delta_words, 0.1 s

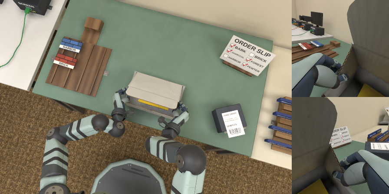R 129 1080 224, -18 53 83, 98 -2 22, 2, tips 15 35 103, 18 51 107, 3 47 106, -11 43 101. L -86 1083 285, 61 52 60, 70 1 -72, 2, tips 14 -36 103, 19 -52 107, 3 -48 106, -10 -44 101. Base. Camera 1190, -1 97 23, 100 1 0

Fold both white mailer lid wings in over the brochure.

R left 1 down 3 tipleft 1 close 2t501510496i499486495m500495498r500500500 L right 3 down 2 cw 1 open 1t499501500i500499500m500500500r500500500 B500500500
